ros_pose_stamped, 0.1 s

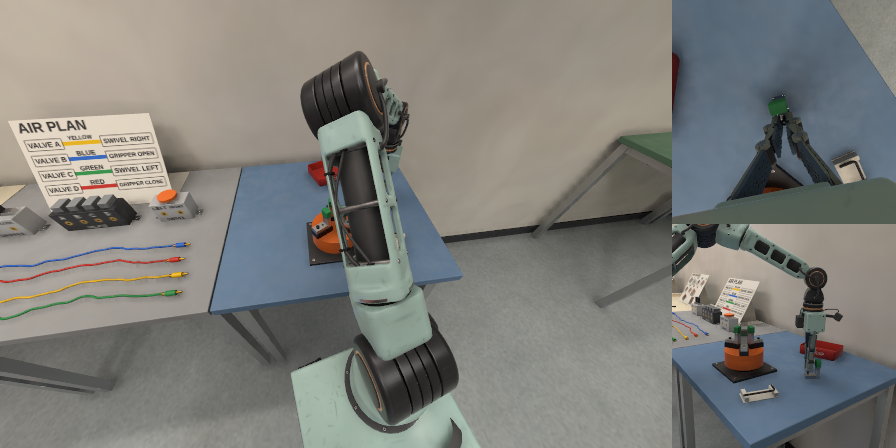R 530 -238 869, 1 0 -100, -64 -77 0, 8. Base. Camera -5 109 1391, 64 -22 -74, -33 -94 0
pose: {position: {x: 0.5300, y: -0.2384, z: 0.8686}, orientation: {x: -0.939, y: 0.343, z: -0.004, w: 0.000}}
gripper: {position: 0.0084}
base: {forward: 0.0000, left: 0.0000, turn_left: 0.000}

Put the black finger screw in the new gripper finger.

pose: {position: {x: 0.5300, y: -0.2385, z: 0.8633}, orientation: {x: -0.939, y: 0.343, z: -0.004, w: 0.000}}
gripper: {position: 0.0000}
